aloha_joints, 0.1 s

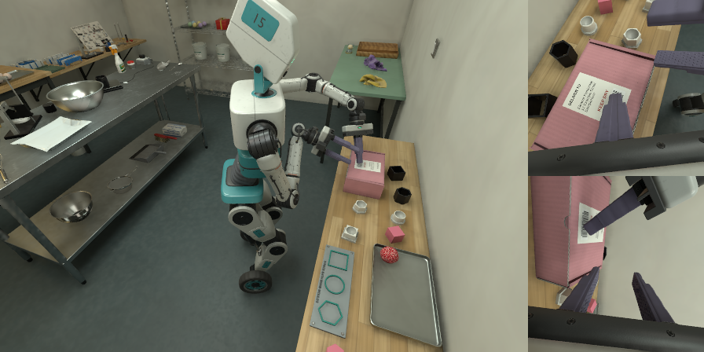R joints 16 -1 -59 131 -62 -108 -45, 439 -115 178, 87 -38 -31, 28 -13 95, 60. L joints 87 24 -90 87 102 -56 -27, 506 -58 104, 5 -57 -82, -100 -8 0, 0. Torso joints 338. Base. Camera 27 -1006 852, 2 76 -65, 100 -5 -3
[1.512, 0.417, -1.572, 1.523, 1.776, -0.980, -0.465, 0.00, 0.288, -0.009, -1.028, 2.284, -1.080, -1.887, -0.791, 0.47, 0.338, 0.000, 0.000, 0.000]

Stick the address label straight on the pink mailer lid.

[1.498, 0.418, -1.575, 1.520, 1.772, -0.976, -0.474, 0.00, 0.287, -0.008, -1.027, 2.283, -1.080, -1.887, -0.790, 0.47, 0.338, 0.000, 0.000, 0.000]
